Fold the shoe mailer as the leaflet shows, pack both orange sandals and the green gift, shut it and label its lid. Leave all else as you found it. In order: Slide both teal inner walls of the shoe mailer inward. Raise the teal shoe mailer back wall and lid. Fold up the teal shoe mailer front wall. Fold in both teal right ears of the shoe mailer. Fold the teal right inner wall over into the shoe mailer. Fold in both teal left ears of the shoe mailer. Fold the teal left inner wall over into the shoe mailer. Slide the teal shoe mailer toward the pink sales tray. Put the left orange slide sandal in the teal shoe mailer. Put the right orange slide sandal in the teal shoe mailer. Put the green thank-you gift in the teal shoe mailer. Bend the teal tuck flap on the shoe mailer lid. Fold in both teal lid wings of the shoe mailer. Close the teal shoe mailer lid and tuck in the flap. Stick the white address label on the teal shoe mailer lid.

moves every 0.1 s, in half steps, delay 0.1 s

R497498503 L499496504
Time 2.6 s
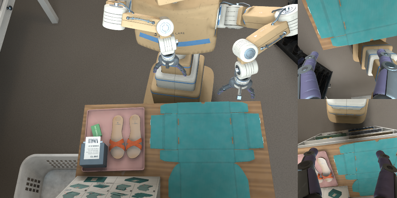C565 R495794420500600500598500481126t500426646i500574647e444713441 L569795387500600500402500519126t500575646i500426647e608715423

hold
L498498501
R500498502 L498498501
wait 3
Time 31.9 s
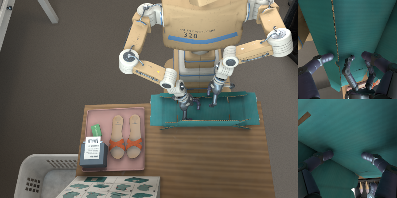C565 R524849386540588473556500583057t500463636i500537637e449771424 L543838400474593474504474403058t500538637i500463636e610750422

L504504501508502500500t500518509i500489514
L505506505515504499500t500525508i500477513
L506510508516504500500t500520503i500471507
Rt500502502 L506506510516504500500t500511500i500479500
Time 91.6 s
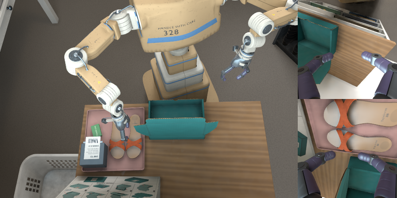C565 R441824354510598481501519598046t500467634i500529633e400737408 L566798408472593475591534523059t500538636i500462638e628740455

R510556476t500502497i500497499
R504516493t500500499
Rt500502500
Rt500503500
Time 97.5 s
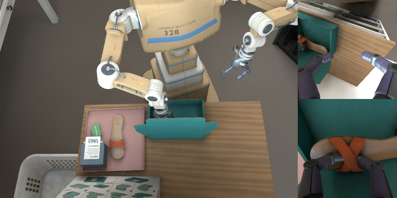C565 R488833366512598485598486486000t500491628i500502629e432746394 L566797408472593475591534523059t500538636i500462638e628740455

R498556493
R497548497498500510500i500480486
R498534500497498520500
R500522502499498520500t500512492
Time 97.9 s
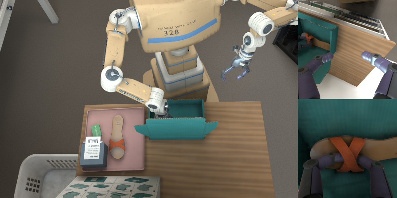C565 R488845364510598484598488486000t500491628i500502629e435754394 L566798408472593475591534523059t500537636i500462638e628740455

R500512502498500516500t500513492i500482486
R499502504498500510500
R499498504
Ri500482485
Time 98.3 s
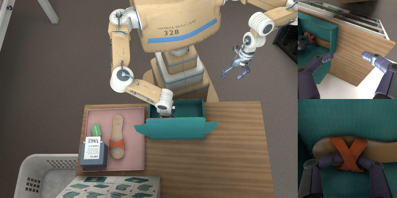C565 R488849364499599484599499487000t500491629i500501629e444755393 L566798408472593475591534523059t500538636i500462638e628740455

hold
R498498501i500483486
Rt500504496i500493493
R498498501498500501500t500487503i500515502
R500498502t500477504i500528504
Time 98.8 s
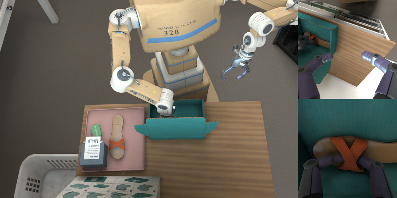C565 R487849364498599483599500487000t500490629i500502629e445755393 L566798408472593475591534523059t500538636i500462638e628740455

R501496502t500479505
R501496502t500483502i500524502
Rt500489501i500518500
R501500502t500491501i500514500
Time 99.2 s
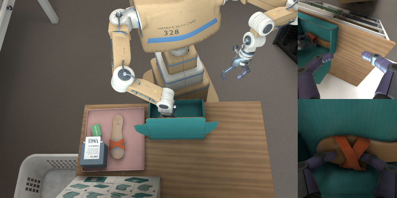C565 R488849364497598482599500487041t500470632i500527633e445755393 L566798408472593475591534523059t500538636i500462638e628740455

Rt500494501i500510501
R501500502
R501500502t500498501
R501500502t500499501i500502502
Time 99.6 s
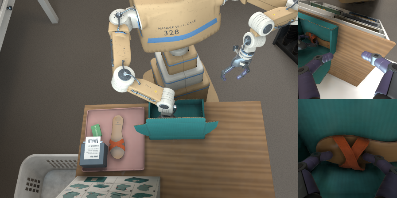C565 R488848364497598482599500487060t500462632i500539632e446755394 L566798408472593475591534523059t500538636i500462638e628740455

R501500502t500500501i500501502
R501500502t500501501i500500502
R501500502t500502501i500499502
R501500502i500498501
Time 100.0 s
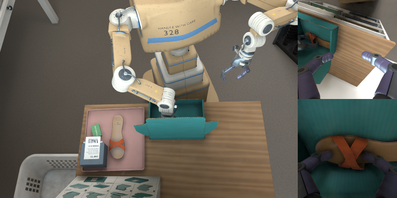C565 R489848364497598482599501487060t500462633i500538633e446755394 L566798408472593475591534523059t500538636i500462638e628740455

R501498504t500503500i500498501
R499486504t500503500i500498501
R499470506
R497454512t500501499i500498499
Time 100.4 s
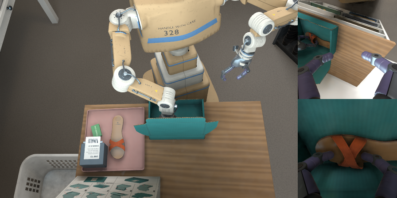C565 R489847365497598482599500487054t500465633i500536634e446755393 L566798408472593475591534523059t500538636i500462638e628740455

R495444519e490462500
R492442523e491446502
R491446520e493444502
R495466513e498464501
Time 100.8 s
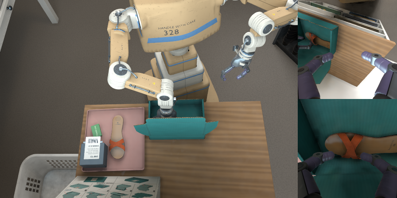C565 R488836368498598482599500488052t500466632i500534633e443746393 L566797408472593475591534523059t500538636i500462638e628740455

R498486508
hold
hold
R461464515501468504500t500504497i500495497
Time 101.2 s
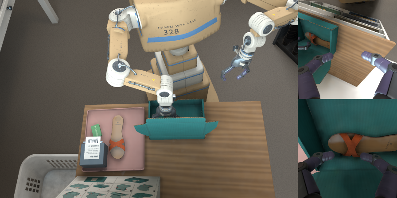C565 R488833369497598482599500487052t500466632i500534633e443741394 L566798408472593475591534523059t500538636i500462638e628739455

R422432526500438510500e424430516
R389434522499424514500i500495498e397430526
R376460509501424515500t500502500i500496500e393464531
R372480491502426515500i500497500e384492535
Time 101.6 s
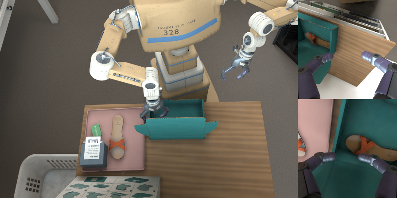C565 R471822373498598480595508530043t500469630i500529631e429731397 L566797409472593475591534523059t500538636i500462638e628740455

R371494481502426515500t500502500
R369506470500424516500t500503500
R375516463498424516500
R380524452498422516500
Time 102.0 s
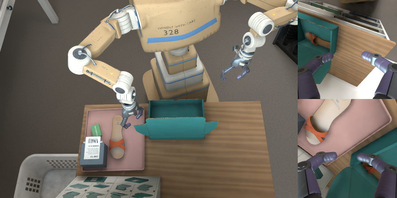C565 R447822369499598480570515570039t500471630i500527631e405732406 L566798408472593475591534523059t500538636i500462638e628740455

R394532443499424514500e460542521
R411544427498424516500e490548498
R431548421498430516500e518542478
R462530445497454512500e522522479
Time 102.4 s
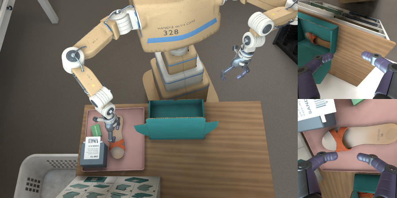C565 R424830356500598480521519596037t500473630i500527631e395740411 L566798408472593475591534523059t500537636i500462638e628740455

R490508481497482505500
hold
R504496501
hold
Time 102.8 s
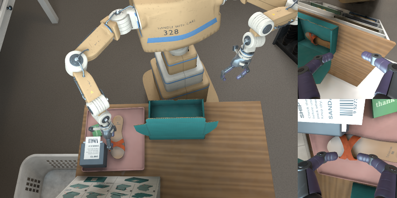C565 R419834349500598479500521598037t500473630i500527631e398743408 L566797408472593475591534523059t500538636i500462638e628740455

hold
hold
hold
R503496505
L501498502
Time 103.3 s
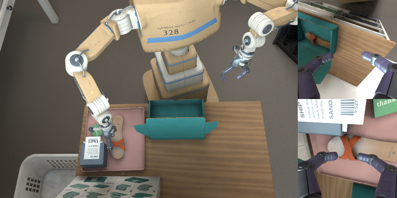C565 R419834349499598479500521598037t500473630i500527631e398743408 L566798408472593475591534523059t500538636i500462638e628740455

hold
hold
R509516498
R515536491
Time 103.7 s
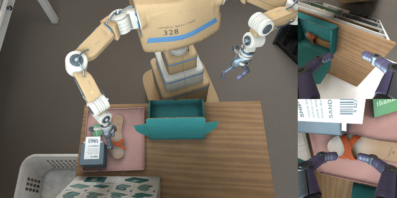C565 R420834349499598479500521598037t500473630i500527631e398743408 L566798408472593475591534523059t500538636i500462638e628740455

R515548491500502500500
R509546496
R504536499
R501522502
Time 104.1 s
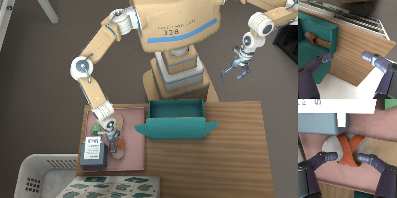C565 R422845347499598480501520598037t500473630i500527631e402748405 L566798408472593475591534523059t500538636i500462638e628740455

R501510502
hold
hold
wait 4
R500494502
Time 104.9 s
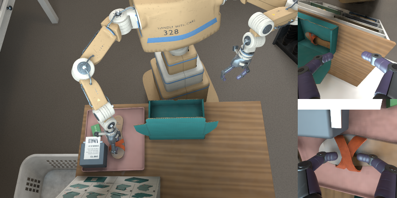C565 R422847347499598479501521598037t500473630i500527631e403750404 L566798408472593475591534523059t500538636i500462638e628740455

hold
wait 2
Rt500504500i500495500
R501498502
Ri500495500
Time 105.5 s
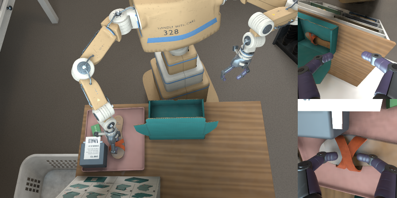C565 R422847347499598479501521598035t500474630i500526631e403750404 L566798408472593475591534523059t500538636i500462638e628740455

Rt500503500i500495500
Ri500495500
Rt500503500i500495500
Rt500503500i500495500
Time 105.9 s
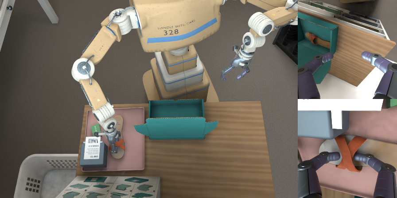C565 R422847347499598479501521598024t500478630i500519631e403750404 L566798408472593475591534523059t500538636i500462638e628740455

Rt500503500i500495500
Rt500504500i500495500
Rt500504500i500495500
Rt500499500i500495500
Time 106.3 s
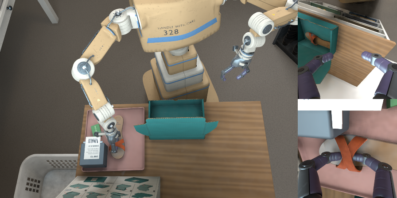C565 R422847347499598479501521598015t500482630i500514631e403750404 L566798408472593475591534523059t500538636i500462638e628740455

Ri500495500
Ri500495500
Ri500494500
Rt500505498i500495497
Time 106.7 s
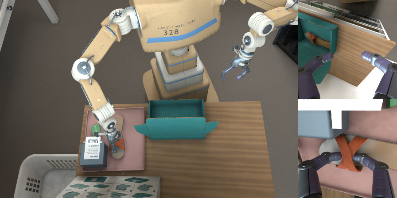C565 R422847347499598479501521598011t500481630i500509631e403750404 L566798408472593475591534523059t500538636i500462638e628740455

Rt500512495i500487491
Rt500514493i500485488
Rt500510495
Rt500507498i500491495
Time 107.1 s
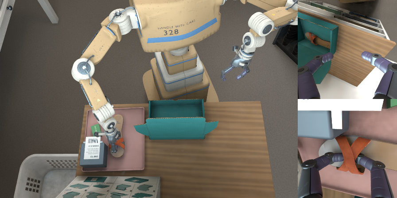C565 R422847347499598479501521598000t500488627i500502627e403750404 L566798408472593475591534523059t500538636i500462638e628740455

R501498502t500504499i500494497
Rt500505499
Ri500492496
hold
R501498504t500505497
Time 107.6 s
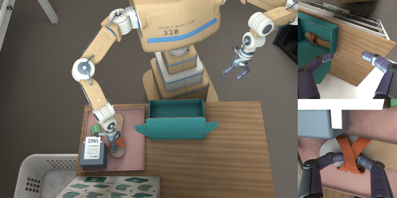C565 R422848347499598479501521598000t500489629i500502629e403750404 L566798408472593475591534523059t500538636i500462638e628740455

Rt500506497i500491495
R501498502
hold
hold
R501488502502500499500t500506497
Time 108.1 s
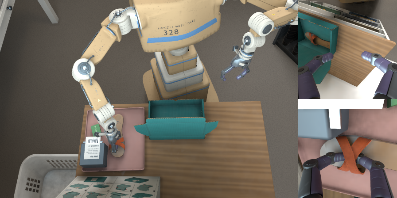C565 R422848347499598479501521598000t500490629i500502630e403750404 L566798408472593475591534523059t500537636i500462638e628740455

R501474502508500500500
R502456507512500501500
R507438514515500499500i500490494
R512428528515500499500t500507497i500491494
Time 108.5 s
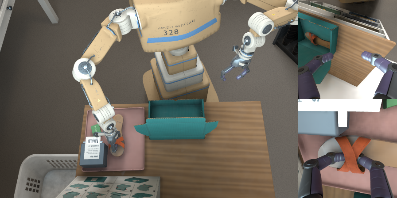C565 R422844347500599484501516599000t500490629i500502630e405748403 L566798408472593475591534523059t500538636i500462638e628740455

R514432545514500501500t500508495i500489492
R514444559514500501500t500509494i500487490
R514452567516500500500t500511493i500485488
R511466554513500499500t500512493i500481487
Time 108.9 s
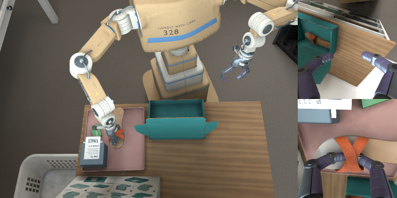C565 R424832354500600493501507600000t500491629i500502630e403741405 L566798408472593475591534523059t500538636i500462638e628740455

R505482530508502500500t500513492i500480485
hold
Ri500479484
hold
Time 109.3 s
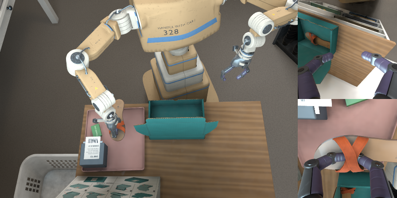C565 R426827362500600499501501600000t500491629i500502630e401739407 L566798408472593475591534523059t500537636i500462638e628740455

hold
R501496504t500513491
hold
R501498504
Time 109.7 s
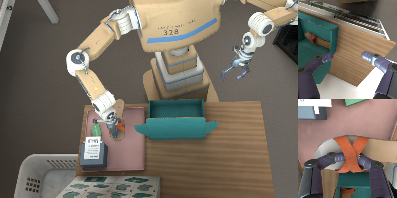C565 R426827362500600500501500600000t500491629i500502630e401739407 L566798408472593475591534523059t500538636i500462638e628740455

hold
hold
hold
R522474536502528499500e492486508
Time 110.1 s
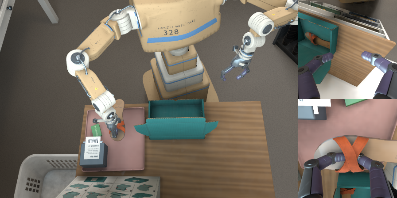C565 R426827362500600500501500600000t500491629i500502630e401739407 L566798408472593475591534523059t500538636i500462638e628740455

R545456569503558497500e483472519
R568458576505570495500e493476511
R587472567505572495500e516478494
R598484553507574496500e536480480
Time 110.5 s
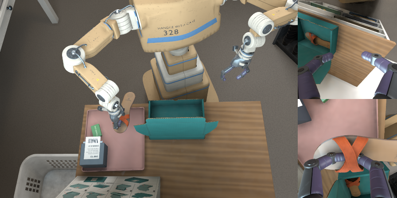C565 R432822371502600500527499596000t500491629i500502630e398735410 L566798408472593475591534523059t500538636i500462638e628740455

R606490547508574494500e545484474
R607498541506572493500
R610502537506572493500
R612506532506572493500
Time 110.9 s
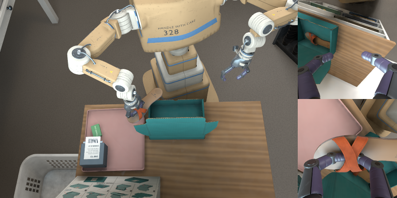C565 R455820382506600502576494564000t500491629i500502630e406732405 L566798408472593475591534523059t500538636i500462638e628740455

R611510525506572493500
R609514518504572493500
R602522513503568495500
R564536507503542497500e556528481
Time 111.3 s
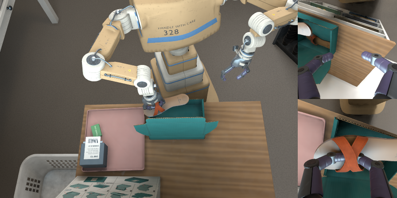C565 R478823387510599501598490517000t500491629i500502630e422735398 L566798408472593475591534523059t500537636i500462638e628740455

R524550504501516496500e523530491
R501556502
R496558501
R498556501
